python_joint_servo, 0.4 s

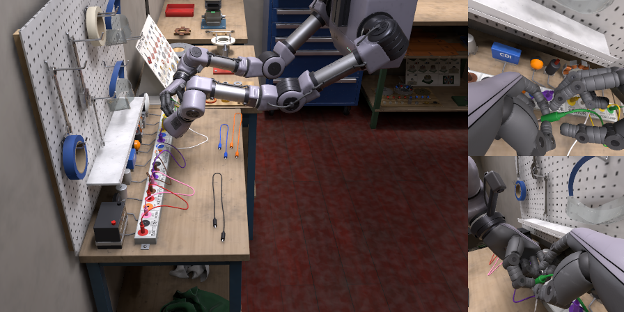R joints 43 -8 65 48 -70 -13, 679 -10 149, -10 68 -73, 88 41 26, 22, tips 15 28 124, 22 66 125, 5 65 125, -11 40 66, -27 38 60. L joints 49 -12 52 26 -79 39, 674 3 118, -29 -77 -56, -86 -5 51, 1, tips 15 -34 108, 22 -56 109, 5 -45 63, -12 -43 55, -28 -40 51. Torso joints 523. Base. Camera 777 1525 1000, -16 -81 -56, -98 19 0
right.servo_j([0.742, -0.131, 1.143, 0.835, -1.226, -0.234])
right.gripper.move(0.022)
right.move_thumb(0.015, 0.028, 0.124)
right.move_index(0.022, 0.066, 0.125)
right.move_middle(0.005, 0.065, 0.125)
right.move_ring(-0.011, 0.040, 0.066)
right.move_little(-0.027, 0.038, 0.060)
left.servo_j([0.864, -0.207, 0.910, 0.456, -1.377, 0.687])
left.gripper.move(0.001)
left.move_thumb(0.015, -0.034, 0.108)
left.move_index(0.022, -0.056, 0.109)
left.move_middle(0.005, -0.045, 0.063)
left.move_ring(-0.012, -0.043, 0.055)
left.move_little(-0.028, -0.040, 0.051)
torso.move(0.523)
base.move(0.000, 0.000, 0.000)

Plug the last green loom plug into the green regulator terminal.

right.servo_j([0.737, -0.140, 1.132, 0.830, -1.213, -0.244])
right.gripper.move(0.009)
right.move_thumb(0.015, 0.035, 0.124)
right.move_index(0.022, 0.059, 0.125)
right.move_middle(0.005, 0.056, 0.125)
left.gripper.move(0.000)
left.move_thumb(0.017, -0.041, 0.106)
left.move_index(0.022, -0.050, 0.105)
left.move_middle(0.005, -0.044, 0.064)
left.move_ring(-0.012, -0.042, 0.056)
